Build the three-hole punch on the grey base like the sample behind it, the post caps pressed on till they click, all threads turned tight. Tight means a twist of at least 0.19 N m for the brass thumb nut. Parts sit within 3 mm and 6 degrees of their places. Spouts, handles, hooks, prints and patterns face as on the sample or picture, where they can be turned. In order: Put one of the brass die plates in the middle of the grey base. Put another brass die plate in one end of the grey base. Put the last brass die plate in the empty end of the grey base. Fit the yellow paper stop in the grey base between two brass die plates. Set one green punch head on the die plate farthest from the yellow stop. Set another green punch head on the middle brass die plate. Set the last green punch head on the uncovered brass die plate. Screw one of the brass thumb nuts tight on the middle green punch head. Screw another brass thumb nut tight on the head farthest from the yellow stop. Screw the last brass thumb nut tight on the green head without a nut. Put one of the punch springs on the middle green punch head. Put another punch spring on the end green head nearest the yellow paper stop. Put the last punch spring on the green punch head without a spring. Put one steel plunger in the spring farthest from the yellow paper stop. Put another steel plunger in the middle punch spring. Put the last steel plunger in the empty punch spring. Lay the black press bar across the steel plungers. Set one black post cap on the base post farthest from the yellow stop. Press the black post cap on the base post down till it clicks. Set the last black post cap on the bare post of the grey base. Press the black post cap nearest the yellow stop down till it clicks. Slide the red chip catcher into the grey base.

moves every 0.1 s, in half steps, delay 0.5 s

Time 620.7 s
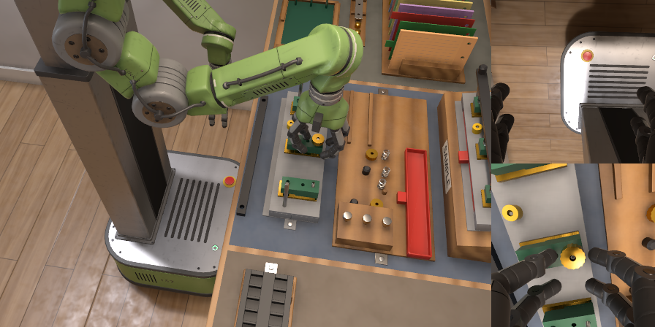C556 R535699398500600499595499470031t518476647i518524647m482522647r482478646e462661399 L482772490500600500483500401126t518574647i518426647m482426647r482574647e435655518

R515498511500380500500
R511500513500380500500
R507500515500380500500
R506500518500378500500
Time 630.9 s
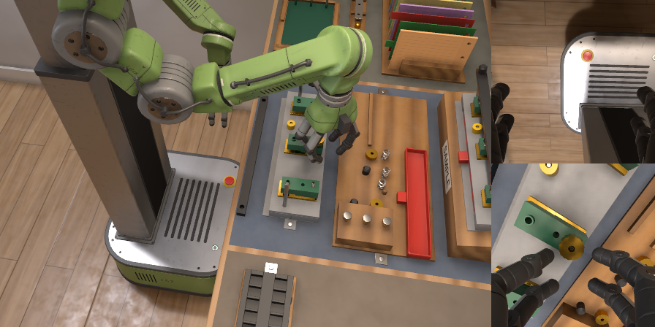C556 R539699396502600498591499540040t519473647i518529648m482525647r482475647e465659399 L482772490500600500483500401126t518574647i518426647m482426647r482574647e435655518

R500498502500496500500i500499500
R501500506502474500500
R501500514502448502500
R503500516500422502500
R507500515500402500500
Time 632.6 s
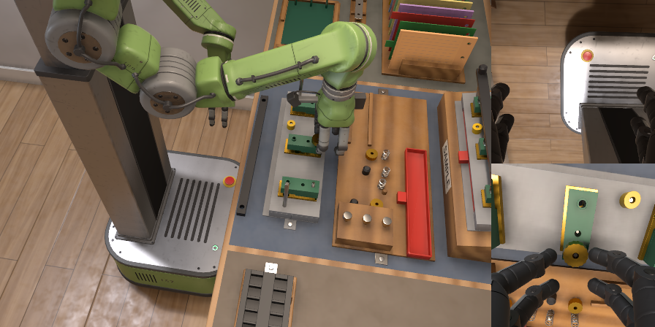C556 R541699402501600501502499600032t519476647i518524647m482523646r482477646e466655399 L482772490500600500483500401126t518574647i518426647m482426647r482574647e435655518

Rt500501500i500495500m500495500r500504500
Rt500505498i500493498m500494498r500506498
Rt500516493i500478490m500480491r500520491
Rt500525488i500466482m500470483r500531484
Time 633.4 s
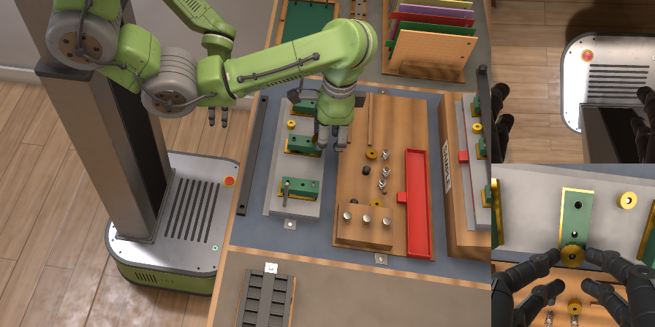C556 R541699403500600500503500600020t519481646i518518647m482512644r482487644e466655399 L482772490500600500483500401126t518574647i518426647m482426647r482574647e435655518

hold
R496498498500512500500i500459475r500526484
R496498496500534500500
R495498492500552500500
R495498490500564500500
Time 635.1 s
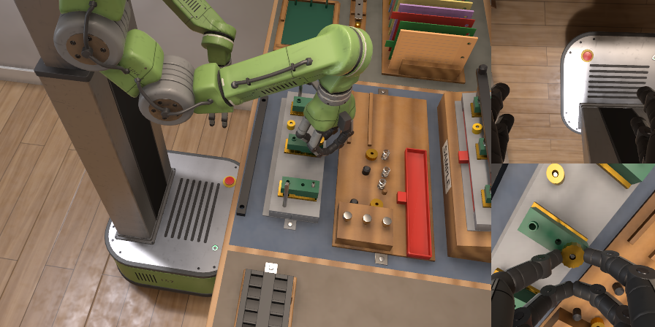C556 R538700398500600499594500534017t518483646i518516646m482504641r482495641e464660399 L482772490500600500483500401126t518574647i518426647m482426647r482574647e435655518

R492498503500546500500e494490501 Le504498498
R496498502500524500500i499460475
Ri499460475
Ri498460475
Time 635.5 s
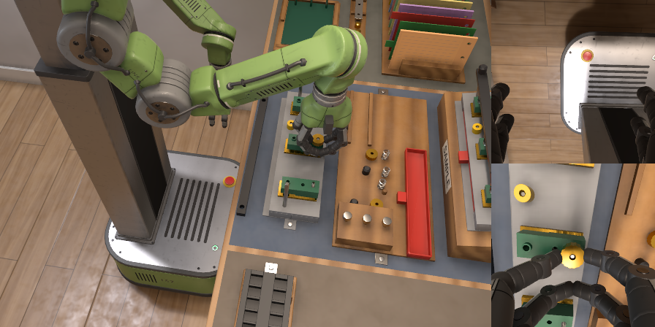C556 R536700398500600500599500486017t517483646i518517646m482504641r482495641e463661399 L482772490500600500483500401126t518574647i518426647m482426647r482574647e435655518

R500498500i498460475
Rt501516494i499478491m500486493r500514493
Rt500501500i500499500m500499500r500501500
Rt500499500i500501500m500501500r500499500
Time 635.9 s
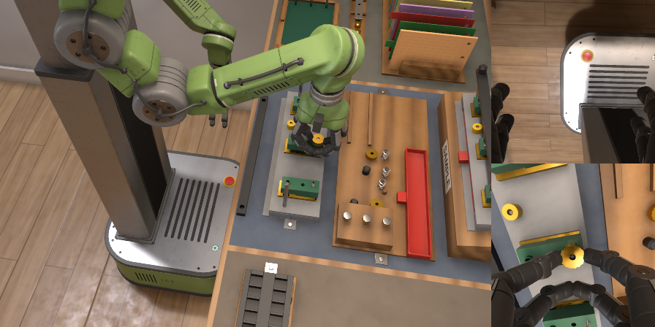C556 R535700398499600499594500467017t517483646i518517646m482504641r482495641e462660399 L482772490500600500483500401126t518574647i518426647m482426647r482574647e435655518

Rt500499500i500501500m500501500r500499500
Rt500499499i500501499m500501499r500499499
Rt500498499i500502499m500502499r500498499
Rt501495500i500505500m500510502r500491502
Rt502495500m500513503r500488503
Rt502497500m500513504r500488504
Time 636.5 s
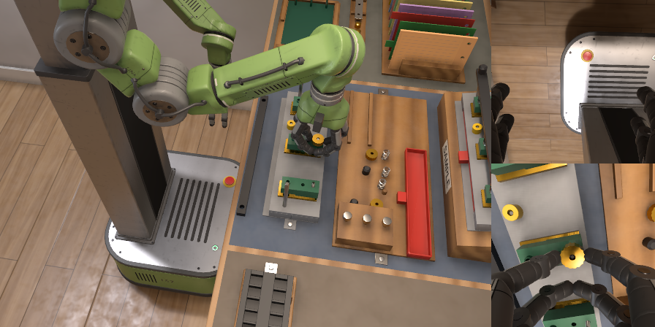C556 R535699398499600500594500466023t517481647i518519647m482507642r482492642e462660399 L482772490500600500483500401126t518574647i518426647m482426647r482574647e435655518

Rt501500500i500501500m500509503r500492503
Rr500495502
Rr500497501
hold
Rm500501500
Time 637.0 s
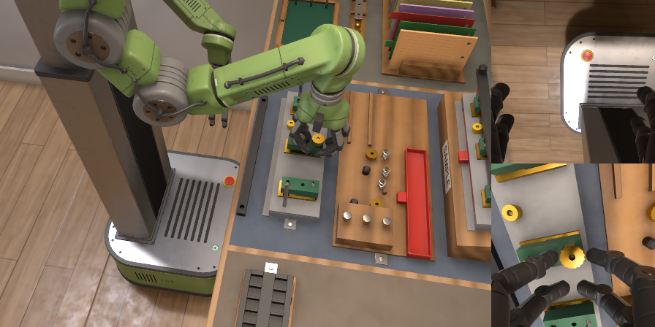C556 R535699398499600500594500466031t518476646i518523646m482516644r482484644e462660399 L482772490500600500483500401126t518574647i518426647m482426647r482574647e435655518

hold
R502500500500486500500
R506500497500462500500
R510498499500436500500
R512500499500414500500
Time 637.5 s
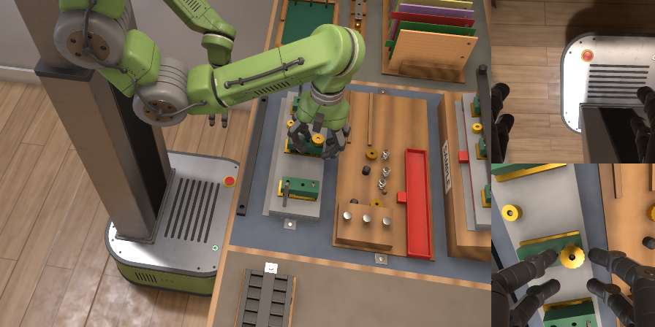C556 R535699398499600500594500466031t518476646i518523646m482523646r482477646e462660399 L482772490500600500483500401126t518574647i518426647m482426647r482574647e435655518

R512500501500416500500t500504500i500496500m500496500r500504500
R508500501502442500500
R502498502500470500500t500504500i500496500m500496500r500504500
R500498500t500504500i500496500m500496500r500504500
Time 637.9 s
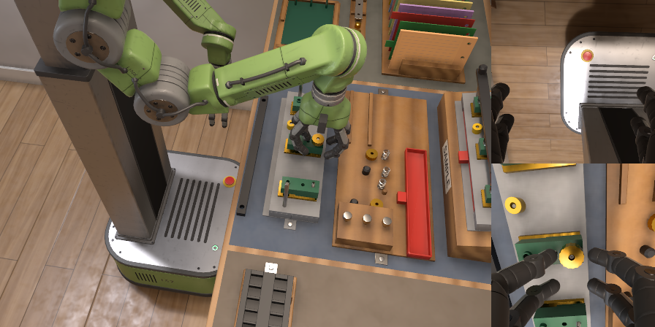C556 R536699398499600499600501490031t518476646i518523646m482523646r482477646e463659399 L482772490500600500483500401126t518574647i518426647m482426647r482574647e435655518

Rt500504500i500496500m500496500r500504500
Rt500499500i500496500m500496500r500504500
Ri500501500m500496500r500504500
Ri500501500m500496500r500504500
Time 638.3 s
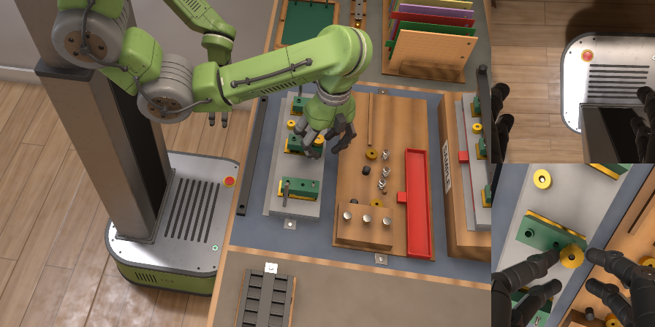C556 R538699398500600500594501534024t518480646i518520646m482520646r482480646e464658399 L482772490500600500483500401126t518574647i518426647m482426647r482574647e435655518

Rm500496500r500504500
Rm500496500r500504500
Rt500511496i500484494m500486494r500514494
Rt500502500i500497500m500499500r500501500
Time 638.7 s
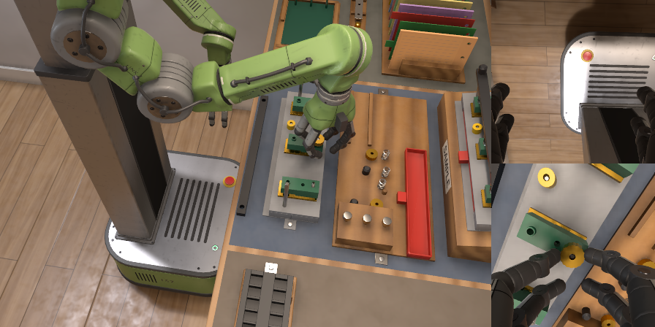C556 R538699398500600499594501534023t518480647i518518647m482516646r482485646e465658399 L482772490500600500483500401126t518574647i518426647m482426647r482574647e435655518

Rt500501500i500497499m500499500r500501500
Rt500512496i500481493m500486494r500514494
Rt500524489i500466482m500470482r500530482
Rt500529485i500460475m500465475r500535475
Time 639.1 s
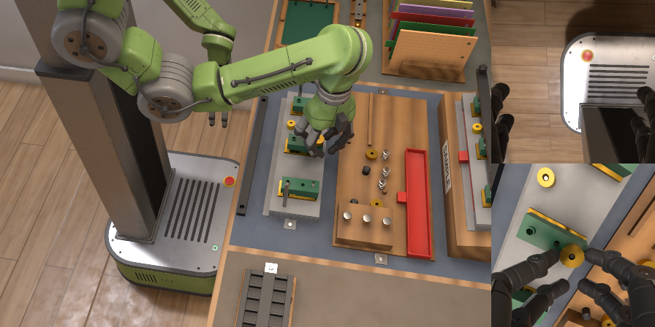C556 R538699398500600499594501534022t518481646i518518646m482510646r482491646e464658399 L482772490500600500483500401126t518574647i518426647m482426647r482574647e435655518

Rm500467476
Rt500529485i500460476m500466476r500534476
hold
Ri500460475
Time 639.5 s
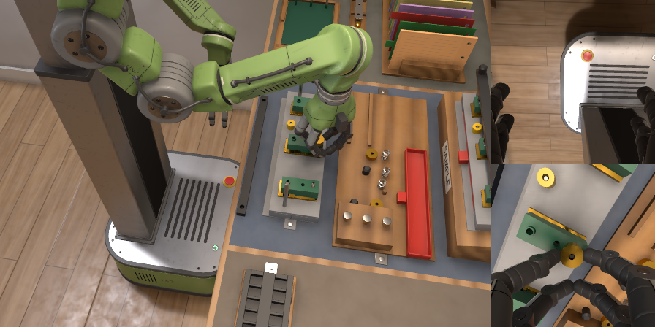C556 R538699398499600499594501534018t518482646i518516646m482505644r482495644e464658399 L482772490500600500483500401126t518574647i518426647m482426647r482574647e435655518

hold
R498498500500508500500
R496498498500526500500
R494498499500540500500
R492498499500550500500
R490498499500554500500
R490498499500556500500
R492500497500552498500
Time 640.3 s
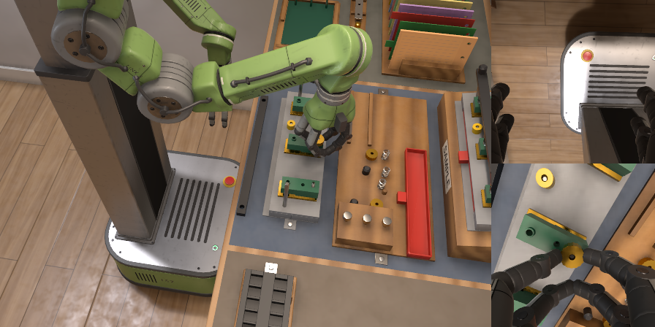C556 R538699398499600499596501527017t518483646i518516646m482505644r482495644e464658399 L482772490500600500483500401126t518574647i518426647m482426647r482574647e435655518

R492500495500548498500
R494498495500538500500
R499500494500492500500
hold
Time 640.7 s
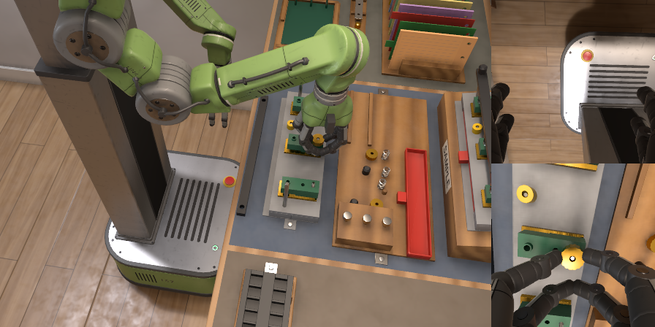C556 R536699399499600500600501491017t518483646i518516646m482505644r482495644e463660399 L482772490500600500483500401126t518574647i518426647m482426647r482574647e435655518

hold
hold
hold
hold
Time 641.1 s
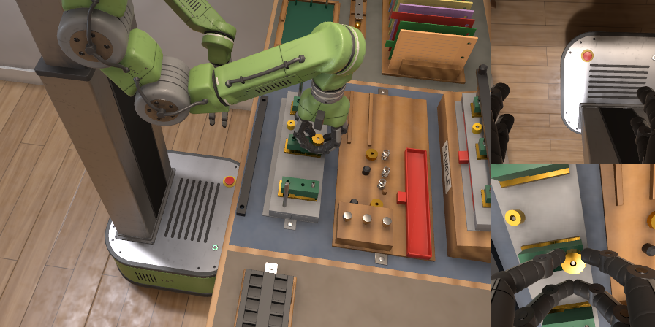C556 R536699400499600500596501473013t519486645i518514646m482505644r482495644e463661399 L482772490500600500483500401126t518574647i518426647m482426647r482574647e435655518

R498500496500500500500
hold
Rt499524487
hold
Rt499520489i500467481m500470480r500530480
Rt500509496i500485494m500487493r500514493
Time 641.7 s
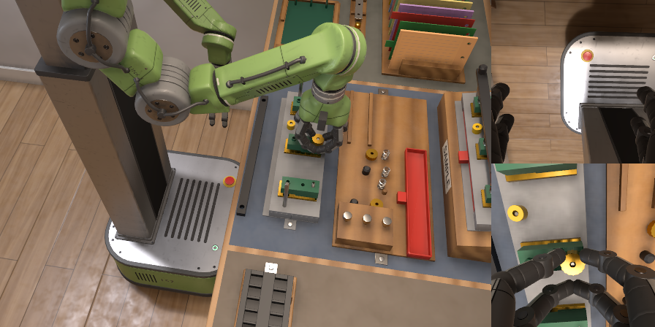C556 R536699400500600501597500477012t519486645i518514645m482505644r482495644e463660399 L482772490500600500483500401126t518574647i518426647m482426647r482574647e435655518

Rt501500500i500500501m500501500r500499500
Rt500499500i500501500m500502500r500498500
R497500494t500499500i500501500m500503500r500497500
Rt500499500i500501499m500503500r500497500
Rt500496500i500503499m500505500r500495500
Rt499491500i500507499m500513501r500486501
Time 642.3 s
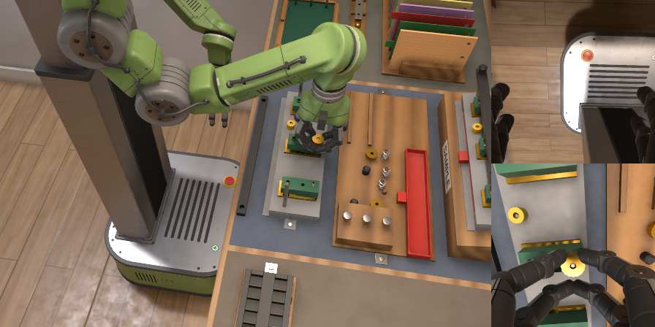C556 R536699401500600501597500477012t519486645i518514646m482505644r482495644e463660399 L482772490500600500483500401126t518574647i518426647m482426647r482574647e435655518

Rt499489501i500509500m500513502r500486502
Rt499494501i500506501m500511502
Rt500500501i500502501r500494501
Ri500499501
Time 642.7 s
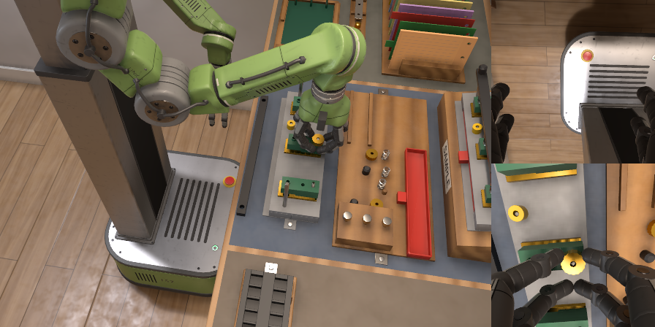C556 R536699400500600501597500477018t519483645i518517646m482509644r482492645e463660399 L482772490500600500483500401126t518574647i518426647m482426647r482574647e435655518

hold
Rt500501500
hold
Rt500499500i500501500m500502500r500499500
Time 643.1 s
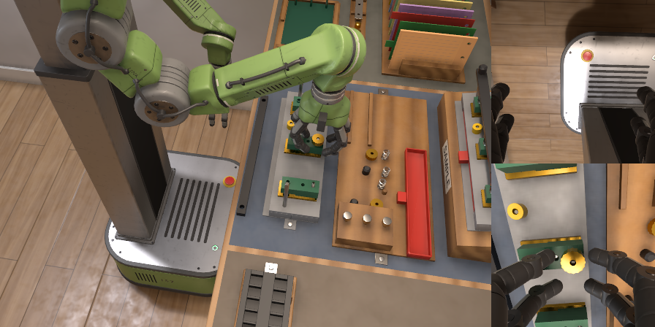C556 R536699400500600501597500477035t518474646i518525646m482522646r482478646e463660399 L482772490500600500483500401126t518574647i518426647m482426647r482574647e435655518

R500486498500498500500
R500472496500492500500m500501500
R504470498500472500500e504468500 Le500502500
R510478501500444500500e506464499 Le500504500
R514486505500426500500
